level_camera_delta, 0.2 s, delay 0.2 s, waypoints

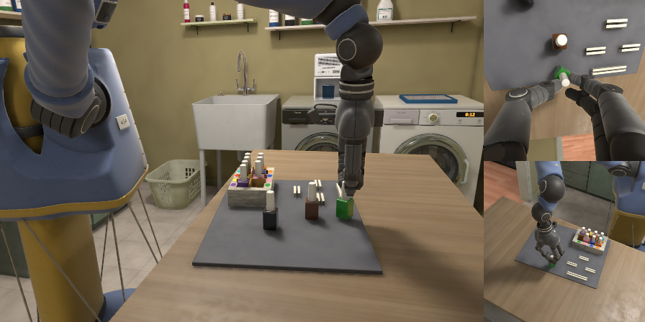R 210 259 681, 4 99 13, 27 -13 95, 7, tips 0 -15 176, 15 16 178, -15 12 177. Base. Camera 348, -1 29 96, 100 3 0

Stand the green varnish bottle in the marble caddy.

R497478502500500500493t500502499i500495499m500499500 B500501500
